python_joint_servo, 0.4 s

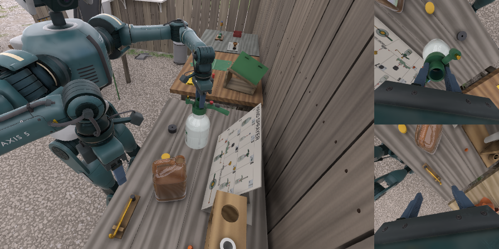R joints 115 76 -99 120 103 -100 -15, 358 -333 339, 0 1 -100, 86 -50 -1, 73. L joints 92 30 -91 90 -87 91 91, 494 118 261, -1 0 -100, -52 85 0, 37. Torso joints 439. Base. Camera 594 -553 746, -16 72 -68, 97 25 3
right.servo_j([2.010, 1.334, -1.735, 2.095, 1.799, -1.744, -0.270])
right.gripper.move(0.073)
left.servo_j([1.612, 0.526, -1.583, 1.567, -1.525, 1.582, 1.586])
left.gripper.move(0.037)
torso.move(0.439)
base.move(0.000, 0.000, 0.000)

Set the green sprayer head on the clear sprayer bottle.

right.servo_j([2.009, 1.331, -1.736, 2.091, 1.799, -1.744, -0.271])
left.servo_j([1.599, 0.533, -1.582, 1.582, -1.541, 1.569, 1.360])
left.gripper.move(0.028)
